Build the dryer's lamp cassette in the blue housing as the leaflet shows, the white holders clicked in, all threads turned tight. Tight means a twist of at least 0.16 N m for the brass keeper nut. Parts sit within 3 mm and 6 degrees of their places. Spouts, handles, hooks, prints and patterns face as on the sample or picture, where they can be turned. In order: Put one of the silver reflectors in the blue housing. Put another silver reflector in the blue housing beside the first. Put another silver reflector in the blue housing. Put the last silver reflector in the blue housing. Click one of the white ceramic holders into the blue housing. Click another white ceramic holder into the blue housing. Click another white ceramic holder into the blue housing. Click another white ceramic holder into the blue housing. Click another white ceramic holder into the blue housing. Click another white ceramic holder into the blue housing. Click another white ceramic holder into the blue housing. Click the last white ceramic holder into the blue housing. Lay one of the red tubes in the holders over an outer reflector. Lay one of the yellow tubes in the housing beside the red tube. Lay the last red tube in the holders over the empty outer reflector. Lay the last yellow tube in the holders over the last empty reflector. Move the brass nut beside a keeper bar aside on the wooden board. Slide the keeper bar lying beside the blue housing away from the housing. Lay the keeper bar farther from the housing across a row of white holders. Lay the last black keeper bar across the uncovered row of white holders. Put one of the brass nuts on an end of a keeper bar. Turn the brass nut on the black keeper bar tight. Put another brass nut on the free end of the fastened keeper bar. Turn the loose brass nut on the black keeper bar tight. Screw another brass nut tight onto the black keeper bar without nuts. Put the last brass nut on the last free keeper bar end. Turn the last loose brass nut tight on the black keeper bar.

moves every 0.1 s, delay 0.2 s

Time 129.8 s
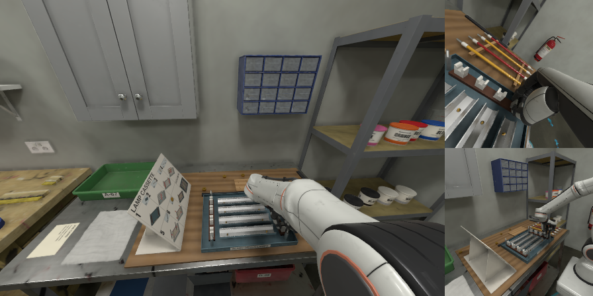C527 R571654357505600498600495507012t521550676i533583678m509583678r486561579l469559573e538538263 E495528

Rt500495500i500506500m500505500r500499502l500499502
Rt500495500r500496504l500499504
Rr500497508l500498504
R501498499t501498501i500502500m500503500r500499506l501498508
R501490499t501497501i500502500m500503500r500500504
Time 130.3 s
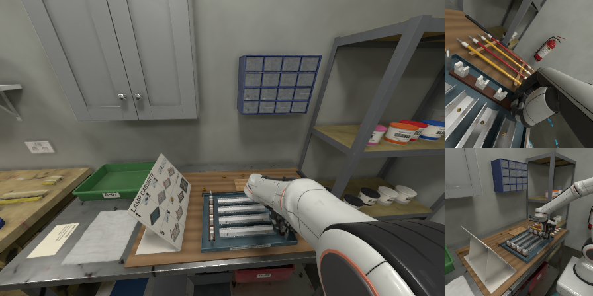C527 R571654357505600498600495507022t521545676i533589678m509588678r486559582l469558574e538538263 E495528

R501481500i500502500r500500503l501499506
R506478503r500500503
R512480506r500500503
R519486510r500500503l501500501
R525492513r500500503
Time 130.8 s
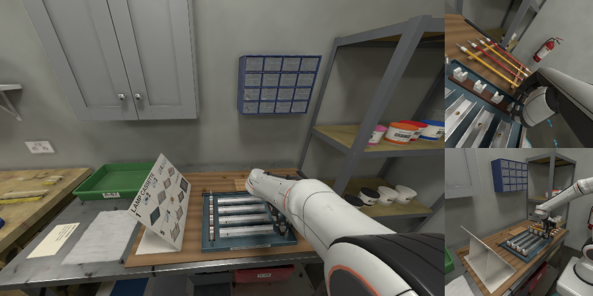C527 R573647358505600498600495507030t521541677i533592678m509592678r486557590l469556583e539538259 E495528

R535498519501500501500
R544501523
R548504525r500500501
R549505526501500500500
R548506525
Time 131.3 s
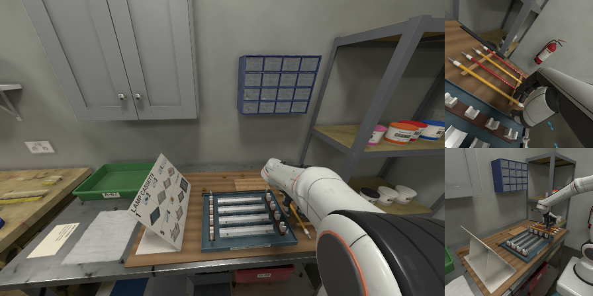C527 R588644366503600498600497507030t521541677i533592678m509592678r486557593l470556584e539538267 E495528

R549506525502500500500
R548506525
R547505525
R549506526501501499500
R547507525501501500500
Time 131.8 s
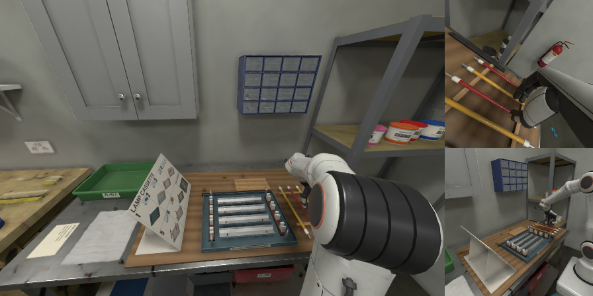C528 R614647380500600499600500508030t521541677i533592678m509592678r486557594l470556584e547542285 E495528

R538510520502500500500
R526512513
R514508507
hold
hold
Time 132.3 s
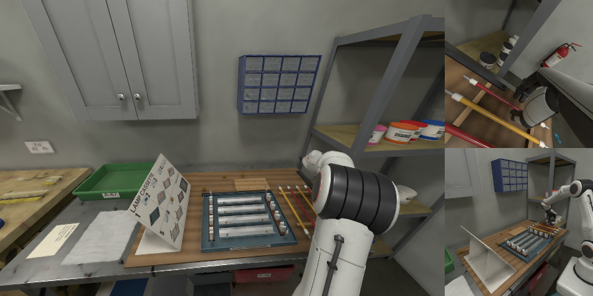C528 R636653392499600499600502507030t521541677i533592678m509592678r486557594l470556584e559550300 E495528

hold
hold
hold
hold
R498499500
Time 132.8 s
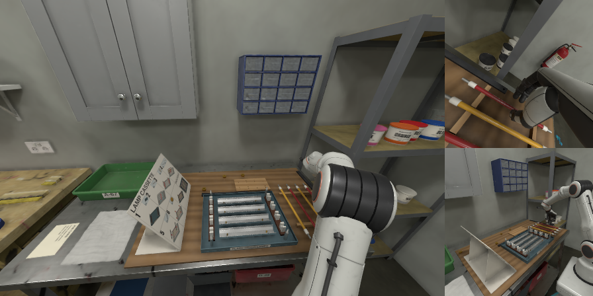C528 R637653393500600500600500507030t521541677i533592678m509592678r486557594l470556584e559550300 E495528

hold
hold
hold
R499505498t500506500i500494500m500494500
R498511498
R499514498t500506500i500494500m500494500
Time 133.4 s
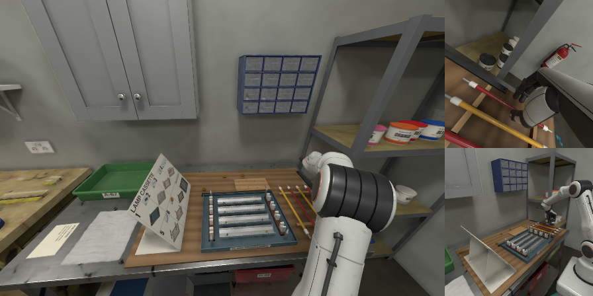C528 R637653393500600500600500507030t521541677i533592678m509592678r486557594l470556584e559550301 E495528

R499512499t500505500i500494500m500494500
R499507499t500505500i500494500m500494500
Rt500505500i500493500m500494500
Rt500505500i500493500m500498500
Rt500501499i500497499m500498499
